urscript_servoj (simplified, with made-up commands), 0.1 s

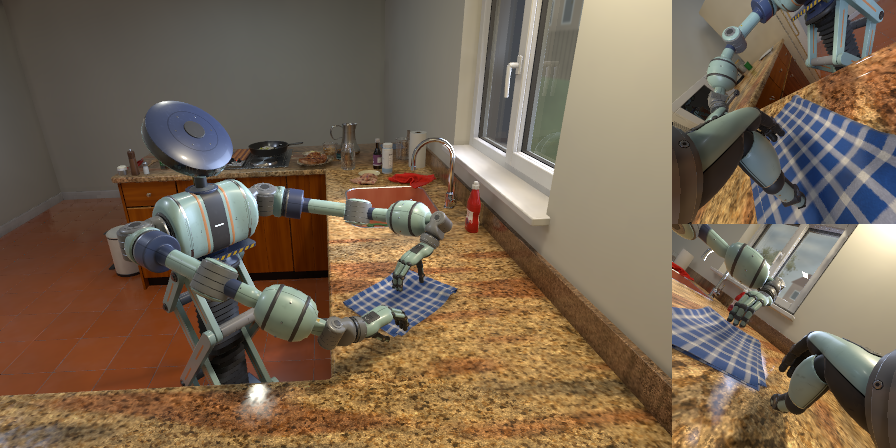R joints 92 -3 -132 40 42 40 69, 693 153 45, 16 59 -79, 19 77 61, 36, tips 15 22 124, 21 73 125, 4 72 125, -12 73 121. L joints 76 43 -58 44 109 -107 -104, 595 377 56, 5 -11 -99, 32 94 -9, 90, tips 15 5 124, 21 -100 125, 4 -99 125, -12 -99 122. Torso joints 387. Camera 1242 -621 771, -64 66 -39, 73 68 -3
right: servoj([1.6015, -0.0461, -2.3111, 0.6959, 0.7262, 0.6974, 1.2017])
right: rq_move(160)
right: set_thumb([0.015, 0.022, 0.124])
right: set_index([0.021, 0.073, 0.125])
right: set_middle([0.004, 0.072, 0.125])
right: set_ring([-0.012, 0.073, 0.121])
left: servoj([1.3321, 0.7513, -1.0121, 0.7656, 1.9045, -1.8597, -1.8219])
left: rq_move(17)
left: set_thumb([0.015, 0.005, 0.124])
left: set_index([0.021, -0.100, 0.125])
left: set_middle([0.004, -0.099, 0.125])
left: set_ring([-0.012, -0.099, 0.122])
set_torso([0.387])

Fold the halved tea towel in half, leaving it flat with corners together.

right: servoj([1.6020, -0.0456, -2.3107, 0.6973, 0.7264, 0.6965, 1.2011])
right: rq_move(159)
right: set_thumb([0.015, 0.021, 0.124])
left: servoj([1.3300, 0.7175, -1.0351, 0.8406, 1.8719, -1.8990, -1.8283])
left: rq_move(18)
left: set_index([0.021, -0.099, 0.125])
